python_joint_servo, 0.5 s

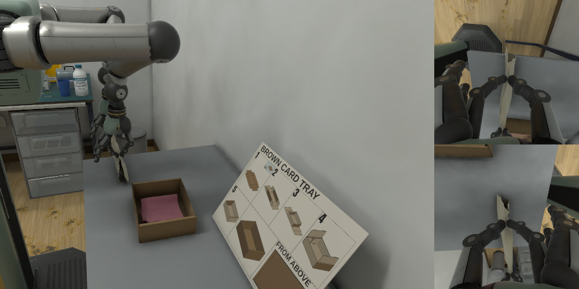R joints 96 15 -117 128 -66 -9 19, 324 -57 122, -3 0 -100, -100 0 3, 0, tips 0 -10 145, 23 78 145, 0 6 147, -23 78 145. L joints 94 30 -116 134 -70 -14 10, 325 131 122, -1 0 -100, 100 0 -1, 0, tips 0 11 145, 23 -77 145, 0 -6 147, -23 -78 145. Torso joints 792. Base. Camera 222 -1063 670, 39 80 -45, 91 -40 8
right.servo_j([1.674, 0.269, -2.034, 2.227, -1.152, -0.157, 0.325])
right.gripper.move(0.000)
right.move_thumb(0.000, -0.010, 0.145)
right.move_index(0.023, 0.078, 0.145)
right.move_middle(0.000, 0.006, 0.147)
right.move_ring(-0.023, 0.078, 0.145)
left.servo_j([1.635, 0.530, -2.031, 2.339, -1.216, -0.240, 0.178])
left.gripper.move(0.000)
left.move_thumb(0.000, 0.011, 0.145)
left.move_index(0.023, -0.077, 0.145)
left.move_middle(0.000, -0.006, 0.147)
left.move_ring(-0.023, -0.078, 0.145)
torso.move(0.792)
base.move(0.000, 0.000, 0.000)

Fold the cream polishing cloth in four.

right.servo_j([1.666, 0.269, -2.040, 2.222, -1.149, -0.166, 0.319])
right.move_thumb(0.000, -0.003, 0.142)
right.move_middle(0.000, -0.006, 0.141)
left.servo_j([1.626, 0.529, -2.035, 2.333, -1.212, -0.250, 0.172])
left.move_thumb(0.000, 0.003, 0.142)
left.move_index(0.023, -0.078, 0.145)
left.move_middle(0.000, 0.006, 0.142)
